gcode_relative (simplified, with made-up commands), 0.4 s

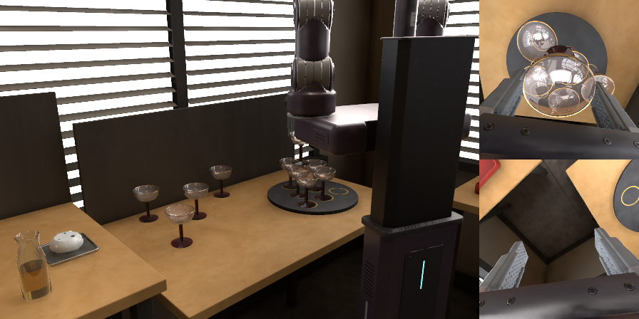R 313 -403 377, 0 -1 -100, 9 100 -1, 94. L 362 54 263, -1 2 -100, 95 32 0, 89. Base. Camera -914 741 597, 91 -32 -28, -34 -94 -2

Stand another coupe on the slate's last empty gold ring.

T1 G91 G1 X0.1 Y-0.4 Z-0.2
T2 G91 G1 X9.2 Y-95.7 Z13.5 A-0.4 B-0.2 C-14.6 S75.0
